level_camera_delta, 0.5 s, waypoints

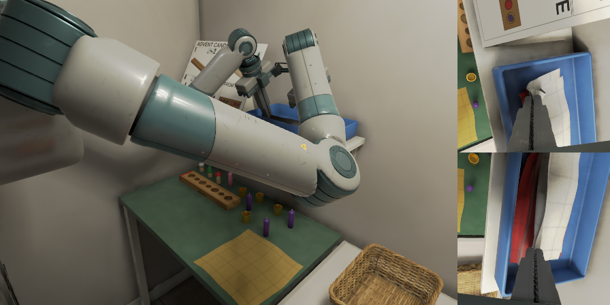R 262 273 799, 36 87 33, 64 -49 59, 2. L 130 273 942, 36 88 32, 64 -48 59, 2. Base. Camera 705, 0 41 91, 100 0 0

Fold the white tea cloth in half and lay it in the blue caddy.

R498501498500500501503 L498502498500500500503 B500500500
